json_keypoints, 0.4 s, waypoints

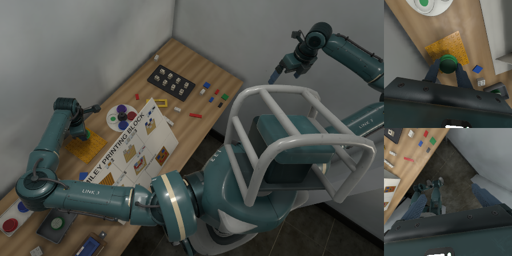R 335 -345 382, 0 0 -100, 0 -100 0, 110. L 468 421 112, -1 0 -100, -100 4 1, 39. Base. Camera -20 289 1061, 35 -29 -89, -37 -92 15
{"right": {"points": [334.7, -344.8, 501.7, 334.7, -279.9, 381.7, 334.8, -409.9, 381.8]}, "left": {"points": [468.8, 421.3, 231.9, 438.6, 422.2, 112.2, 497.1, 419.6, 111.7]}, "base": [0.0, 0.0, 0.000]}

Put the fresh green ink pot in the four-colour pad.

{"left": {"points": [557.6, 293.8, 222.1, 532.4, 295.7, 102.2, 581.0, 291.2, 101.9]}}
